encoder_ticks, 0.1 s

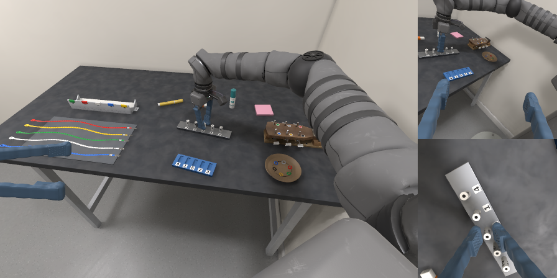R joints 91 35 -106 64 -109 91 153, 659 -306 40, 0 0 -100, -47 88 0, 18. L joints 35 38 -11 117 -102 105 -56, 427 108 270, -8 -91 -40, -98 -1 21, 124. Camera 92 -37 579, 63 -32 -71, -46 -89 0
3085,2449,837,2775,807,3082,3784,18,2449,2478,1918,3383,884,3243,1406,124

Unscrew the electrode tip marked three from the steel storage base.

3092,2448,822,2775,822,3073,3554,0,2449,2478,1918,3383,885,3243,1406,124
